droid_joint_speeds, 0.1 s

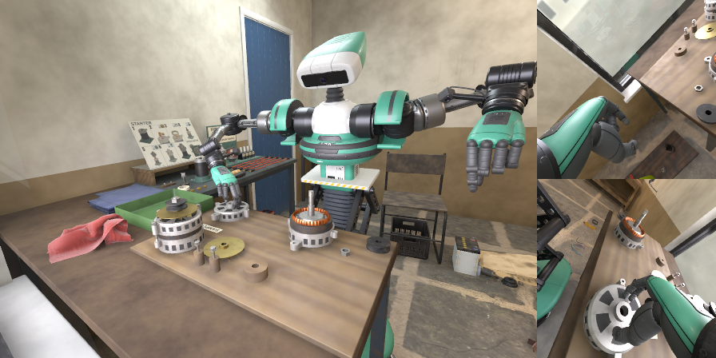R joints 50 91 -55 123 112 -51 -51, 383 -261 59, 1 0 -100, 32 95 0, 56, tips 15 11 125, 24 82 126, 6 82 125, -10 40 66, -21 39 59. L joints 63 116 -47 123 108 -53 0, 399 416 221, 0 1 -100, -98 21 0, 19, tips 15 -23 124, 15 -71 125, 6 -44 74, -10 -40 66, -21 -39 60. Torso joints 227. Base. Camera 1018 360 371, -79 -56 -25, -57 82 -5

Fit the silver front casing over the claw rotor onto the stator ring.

[0.00, 0.00, 0.00, 0.00, 0.00, 0.00, 0.00, 0.44, 0.000, 0.025, 0.000, 0.000, -0.030, 0.000, 0.000, -0.025, 0.000, 0.000, 0.000, 0.000, 0.000, 0.000, 0.000, 0.00, 0.00, 0.00, 0.00, 0.00, 0.00, 0.00, 0.80, 0.000, 0.000, 0.000, 0.000, 0.000, 0.000, 0.000, 0.000, 0.000, 0.000, 0.000, 0.000, 0.000, 0.000, 0.000, 0.000, 0.000, 0.000, 0.00]
